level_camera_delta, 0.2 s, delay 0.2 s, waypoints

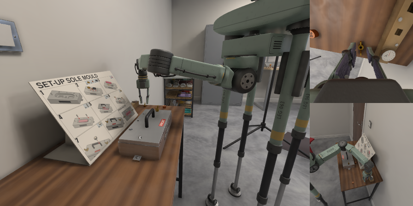R -84 264 923, 0 100 0, -100 0 2, 29. Base. Camera 1109, -1 29 96, 100 4 0

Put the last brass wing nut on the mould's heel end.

R501525500501500500471 B500500500
